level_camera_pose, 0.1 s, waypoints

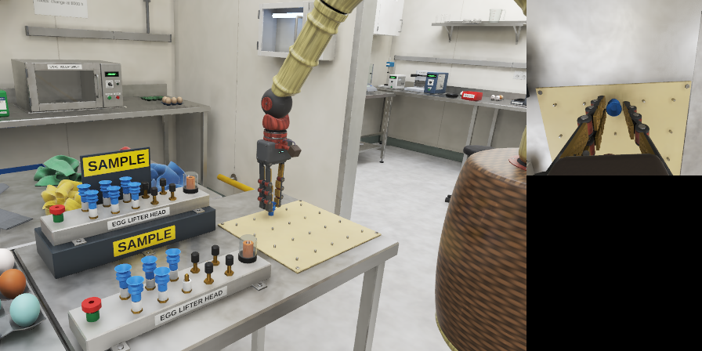R 45 422 1074, 1 100 0, 75 0 66, 32. Base. Camera 1319, 1 31 95, 100 -5 0
R511605518501600500575500566032 B500500500

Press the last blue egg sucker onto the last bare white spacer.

R511605518501600499575500566000
